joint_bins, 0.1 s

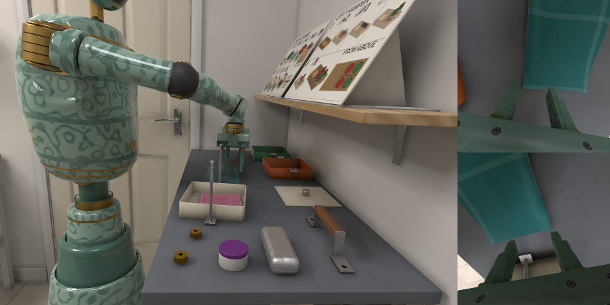R joints 84 -5 -103 60 114 -101 10, 488 20 67, 0 -17 -98, 100 -2 0, 51. L joints 80 42 -95 90 107 -91 -18, 487 232 65, -2 0 -100, -100 9 2, 40. Torso joints 394. Base. Camera 511 -920 335, -4 97 -22, 100 5 4

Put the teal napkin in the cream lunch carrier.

131 132 124 145 125 137 159 119 127 123 130 126 127 126 107 93 128 128 128 128
